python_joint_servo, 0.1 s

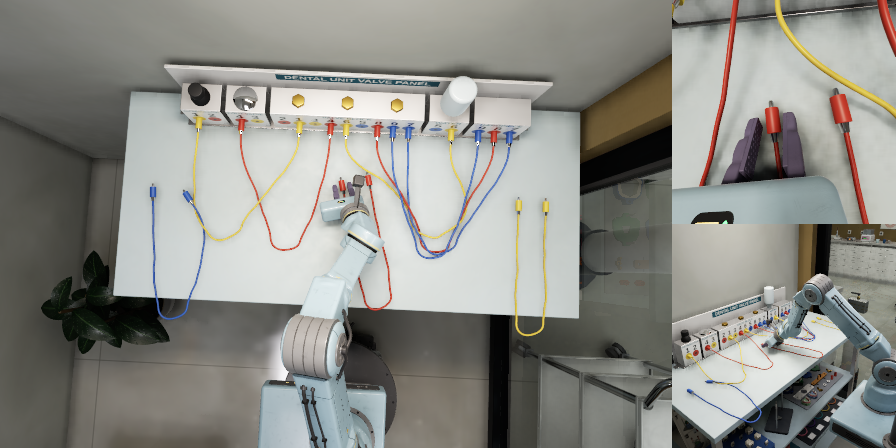R joints -16 44 -25 108 121 38 37, 696 19 14, 75 20 -64, 25 -97 -1, 25. Torso joints 539. Base. Camera 494 35 1264, 9 1 -100, 5 -100 0
arm.servo_j([-0.277, 0.767, -0.440, 1.893, 2.117, 0.670, 0.654])
arm.gripper.move(0.025)
torso.move(0.539)
base.move(0.000, 0.000, 0.000)

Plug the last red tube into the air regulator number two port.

arm.servo_j([-0.281, 0.770, -0.440, 1.893, 2.121, 0.669, 0.653])
